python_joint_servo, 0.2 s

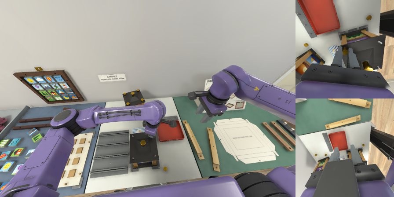R joints 151 81 49 134 68 121 -80, 350 -290 302, 1 0 -100, -100 1 -1, 38. L joints 78 12 97 110 -58 -121 -158, 345 -58 182, 0 0 -100, -89 45 0, 19. Torso joints 787. Base. Camera 129 -9 702, 67 -8 -74, -11 -99 0
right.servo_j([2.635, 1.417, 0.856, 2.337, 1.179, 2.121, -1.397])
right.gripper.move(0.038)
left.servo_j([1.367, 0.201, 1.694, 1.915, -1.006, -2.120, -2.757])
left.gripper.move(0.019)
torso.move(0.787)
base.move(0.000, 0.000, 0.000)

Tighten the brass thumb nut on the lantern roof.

right.servo_j([2.636, 1.417, 0.857, 2.337, 1.178, 2.121, -1.397])
left.servo_j([1.367, 0.201, 1.693, 1.917, -1.006, -2.119, -2.756])
left.gripper.move(0.034)
